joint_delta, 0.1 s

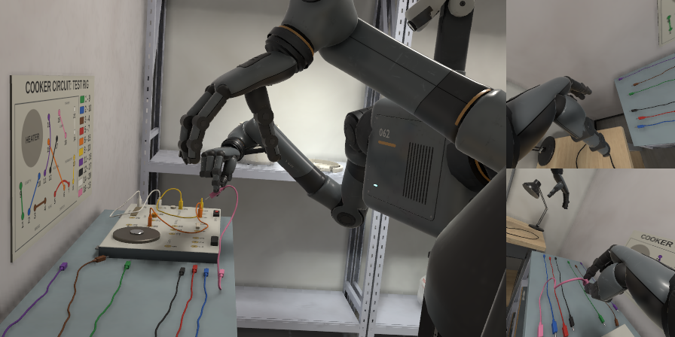R joints -20 28 43 136 99 -80 -27, 397 -336 203, 29 47 -83, 71 47 52, 0, tips 14 38 122, 24 56 125, 6 45 63, -14 43 56. L joints 63 71 -31 124 71 -97 60, 547 184 372, 0 0 -100, -100 0 0, 96, tips 17 13 122, 29 -106 123, 6 -107 125, -18 -107 121. Torso joints 690. Base. Camera 769 811 468, -37 -91 -17, -93 36 8

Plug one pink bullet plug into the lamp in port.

R481507538473469517582500t509521492i498478489m500499500r500499501 L500500499500500500500500 B500500500
